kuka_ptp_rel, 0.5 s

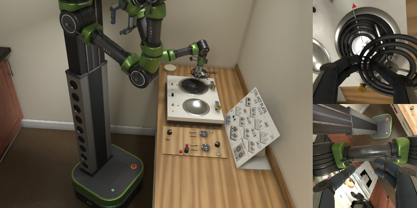R joints -1 61 119 -1 112 1, 303 -213 1598, -47 -1 -88, 88 0 -47, 40, tips 0 -29 145, 12 28 146, -12 28 146. L joints 43 10 94 -23 -87 -125, 404 548 1012, 5 -20 -98, -17 96 -21, 24, tips 0 22 144, 12 -19 146, -12 -19 146. Torso joints 825. Base. Camera 971 -1063 2049, -38 69 -62, 85 52 6

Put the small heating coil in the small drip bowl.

R: GRIP(40.2)
L: PTP_REL {A1 -15.54, A2 -4.81, A3 5.71, A4 -2.72, A5 -6.42, A6 12.76}
L: GRIP(9.1)
